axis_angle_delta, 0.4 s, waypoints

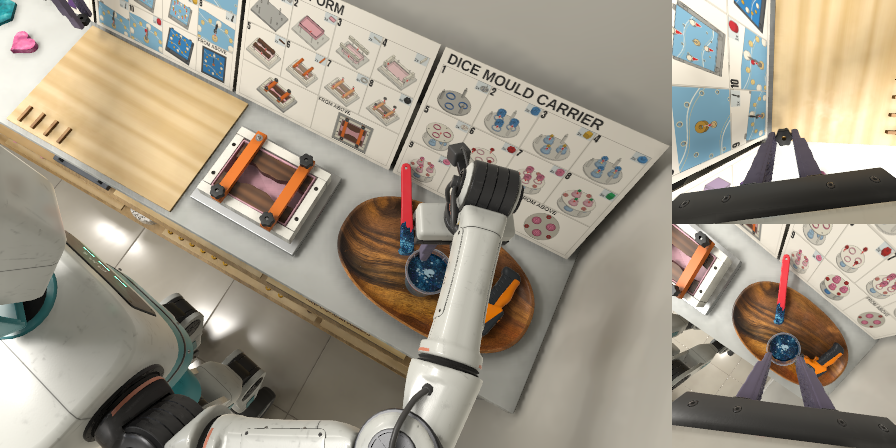R 515 -363 212, 0 0 -100, 63 -78 0, 45. L 490 644 80, 0 0 -100, -93 -36 -1, 29. Base. Camera 238 -361 962, 25 21 -94, 64 -77 0

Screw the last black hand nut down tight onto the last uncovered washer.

right position: 0.0 0.0 0.0
left position: 0.6 -8.1 3.1; rotation: -0.01 0.00 1.00 25.8; gripper: 0.0
base: 0.0 0.0 0.0
